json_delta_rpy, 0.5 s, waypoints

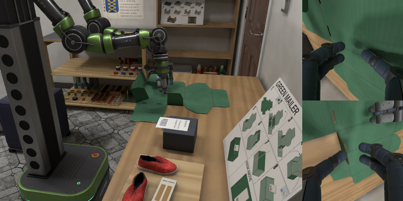R 667 -106 906, 17 42 -89, 2 90 43, 20, tips 0 -18 144, 12 18 146, -12 18 146. L 633 6 833, 19 -65 -73, 17 76 -63, 27, tips 0 24 146, 12 -21 147, -12 -21 147. Base. Camera 795 -1217 1378, -17 88 -44, 98 18 -1

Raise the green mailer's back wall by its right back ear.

{"right": {"position": {"x": 49.3, "y": 6.7, "z": -44.1}, "rotation": {"roll": -13.6, "pitch": 1.2, "yaw": 5.1}, "grip": 0.20, "thumb": {"thumb_x": 0.0, "thumb_y": -3.8, "thumb_z": 1.1}, "index": {"index_x": 0.0, "index_y": 2.7, "index_z": 0.7}, "middle": {"middle_x": 0.0, "middle_y": 2.7, "middle_z": 0.7}}, "left": {"position": {"x": -5.5, "y": -3.0, "z": -16.8}, "rotation": {"roll": -1.0, "pitch": 0.2, "yaw": 0.0}, "grip": 0.26, "thumb": {"thumb_x": 0.0, "thumb_y": 4.8, "thumb_z": 1.8}, "index": {"index_x": 0.0, "index_y": -0.5, "index_z": 0.3}, "middle": {"middle_x": 0.0, "middle_y": -0.5, "middle_z": 0.3}}, "base": {"forward": -0.1, "left": -0.1, "turn_left": 0.0}}
